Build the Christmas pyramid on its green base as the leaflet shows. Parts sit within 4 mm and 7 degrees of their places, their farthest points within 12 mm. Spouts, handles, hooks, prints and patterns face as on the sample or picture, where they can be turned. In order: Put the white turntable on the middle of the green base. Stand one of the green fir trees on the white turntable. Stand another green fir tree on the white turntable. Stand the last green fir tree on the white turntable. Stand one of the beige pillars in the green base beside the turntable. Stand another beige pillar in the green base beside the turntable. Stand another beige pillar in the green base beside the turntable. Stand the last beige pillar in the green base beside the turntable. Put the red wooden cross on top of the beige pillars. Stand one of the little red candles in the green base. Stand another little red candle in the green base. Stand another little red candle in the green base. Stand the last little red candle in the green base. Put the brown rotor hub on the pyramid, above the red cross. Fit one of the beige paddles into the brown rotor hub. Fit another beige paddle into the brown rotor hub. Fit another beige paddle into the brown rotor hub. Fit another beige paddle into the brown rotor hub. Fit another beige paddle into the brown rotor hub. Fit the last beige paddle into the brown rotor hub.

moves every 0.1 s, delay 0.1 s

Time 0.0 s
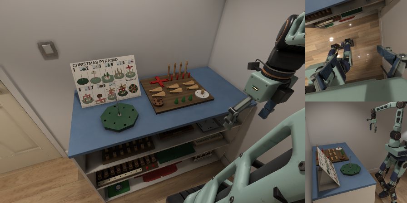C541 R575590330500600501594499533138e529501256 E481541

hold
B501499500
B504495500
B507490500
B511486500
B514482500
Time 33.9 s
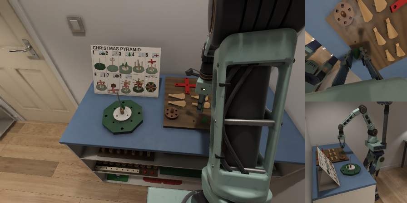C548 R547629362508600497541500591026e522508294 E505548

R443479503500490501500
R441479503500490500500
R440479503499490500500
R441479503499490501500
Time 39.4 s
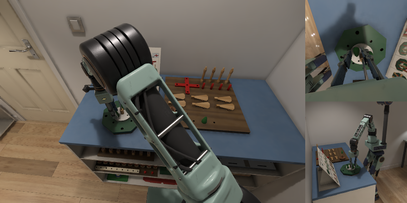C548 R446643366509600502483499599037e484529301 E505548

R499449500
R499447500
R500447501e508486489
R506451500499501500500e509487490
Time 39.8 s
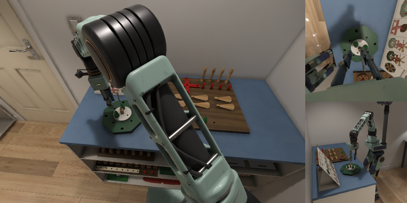C548 R446620366509600503483499599037e489522296 E505548

R512457499500503501500
R524468500500506502500
R536480499500509503503
R545494498501511503500
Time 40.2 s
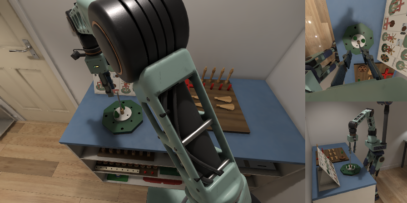C548 R454604366506600502490498599037e497514292 E505548

R551504498502513504500
R551512497501513504500
R551516498501512504500
R550517498501512504500
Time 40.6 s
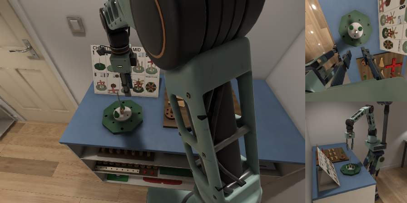C548 R476606365500600504509496600040e510507286 E505548

R550517497501513503500
R550518497501513503500
R550518498502512504500e514495495
R551517498502512504500
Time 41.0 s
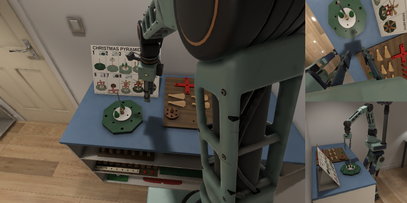C548 R498614364495600506528495596040e518504283 E505548

R551517497501513503500
R550517498501513503500
R551518498502512504500
R551518498502512504500
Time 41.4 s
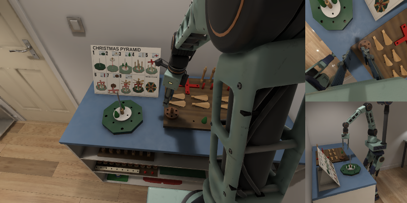C548 R520622363490599510545496589040e524504285 E505548

R550518497501513504500
R549518498501513503500
R550518498501512503500
R550518498502512503500e515508517
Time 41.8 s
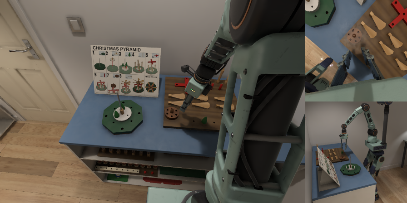C548 R542630363486598514562498579040e531505291 E505548

R549518498502512503500e516509518
R542517497501511503500
R535517498501509503500
R523515499501506501500
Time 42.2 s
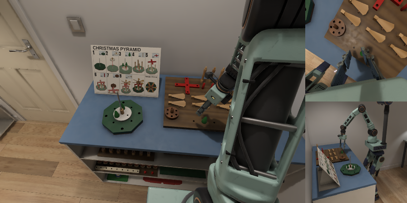C548 R562638362483597518574500567040e539510298 E505548

R511511499500503500500
R503505499
hold
R500500500
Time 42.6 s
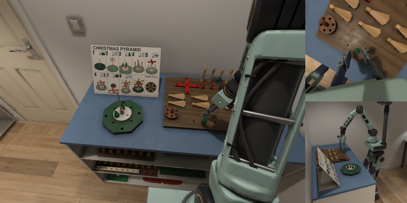C548 R567642361483597519577501564040e541511301 E505548

hold
hold
R500504500
R500509500
R500516500501500500500
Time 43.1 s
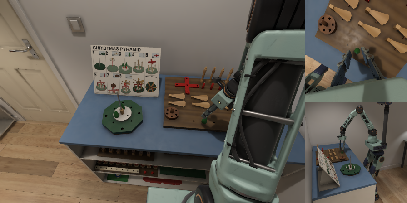C548 R567643362483597519577500564040e541512302 E505548

R499521500
R500523500
R500522500
R500516500
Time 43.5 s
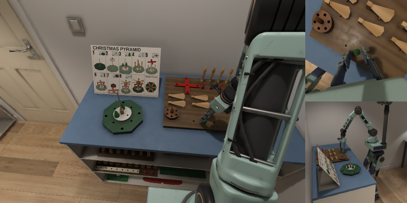C548 R566652362483596520577500564040e545516307 E505548

R500509500
R500503500
hold
hold
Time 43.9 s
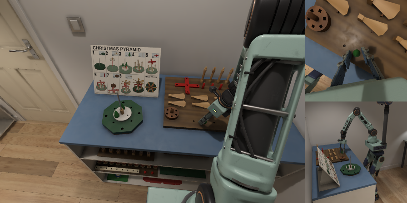C548 R566656362483596520577500564040e546517308 E505548

R500500500500500500460
hold
hold
hold
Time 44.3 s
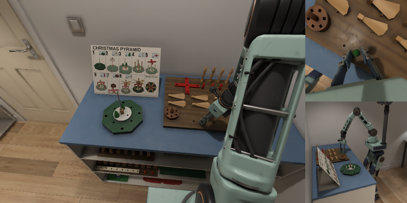C548 R566656362483596520577500564027e546517308 E505548

hold
hold
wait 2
R500495500
R499489500e492495495
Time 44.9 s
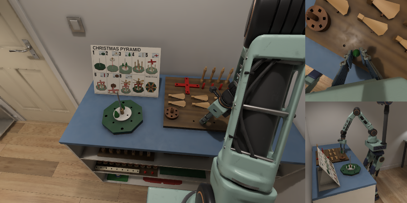C548 R566656362483596520577500564027e546517308 E505548

R493483500500499500500
R484481500500498500500
R471485498500496500500
R458490496499494500500
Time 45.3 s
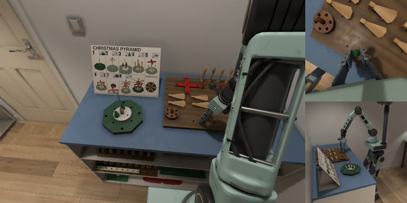C548 R562648362483596520575499566027e540512302 E505548

R451494496499493500500
R447496497500492500500
R446497497500492501500
R448497499500492501500
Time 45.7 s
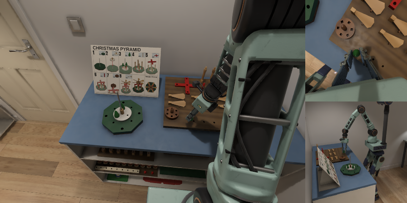C548 R540646360481597518568499574027e532509297 E505548

R447497500500492501500e479498494
R448497501500492500500
R447497503500492500500
R448497505500493501500
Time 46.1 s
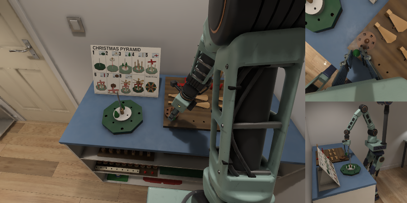C548 R517645360479597515558500581027e523508295 E505548

R447497505500492501500
R448496507501492500500
R448497508501493500500
R448497509500493501500
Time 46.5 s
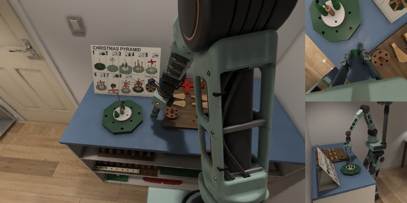C548 R496643362478597513550500587027e516510295 E505548

R448497511500492501500e475510505
R449498511500493501500
R454500509500494501500
R464502508501495500500
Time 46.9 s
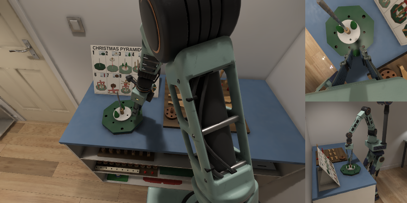C548 R471642366476597510539500592027e503515298 E505548

R475505505501496501500
R486506503
R496504501
R500501500500500500500
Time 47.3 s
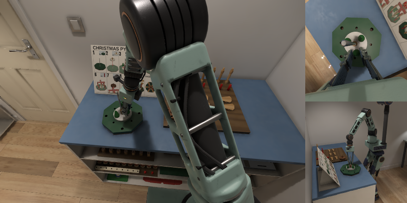C548 R461644368475596509535500594027e500518300 E505548

hold
hold
hold
R500502500
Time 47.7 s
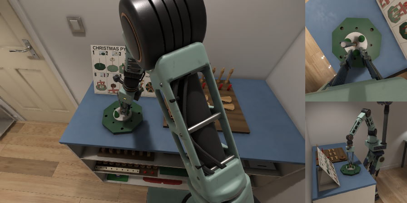C548 R461644368475596509535500594027e500518300 E505548

R500503500
R500505500
R500505500
R500505500
